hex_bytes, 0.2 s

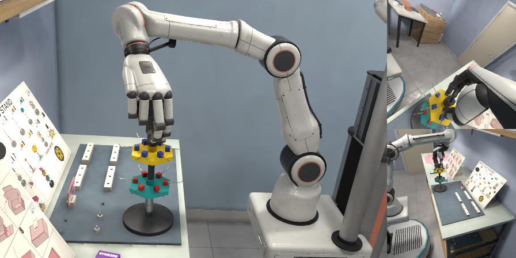R -63 438 972, 2 100 -2, 43 -3 -90, 38, tips 22 37 177, 34 96 178, 9 96 178, -14 57 94, -30 55 85. Base. Camera 721, 4 40 92, 100 -9 0

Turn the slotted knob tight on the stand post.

800800800800800800B8B7FF80D8008017F27FF800800800800800800800800800800800800
